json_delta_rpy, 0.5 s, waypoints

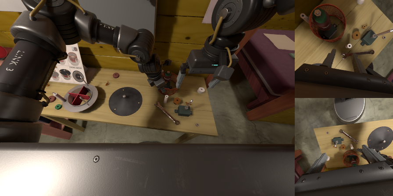R 348 -171 344, 0 0 -100, 0 100 0, 110. L 475 -79 165, 15 -35 -92, -92 -39 0, 50. Base. Camera 119 0 620, 53 0 -85, 0 -100 0

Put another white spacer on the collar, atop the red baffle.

{"right": {"position": {"x": -0.5, "y": 0.3, "z": 0.5}}, "left": {"position": {"x": -8.8, "y": -43.3, "z": -37.2}, "rotation": {"roll": -2.3, "pitch": -0.7, "yaw": -7.2}}}
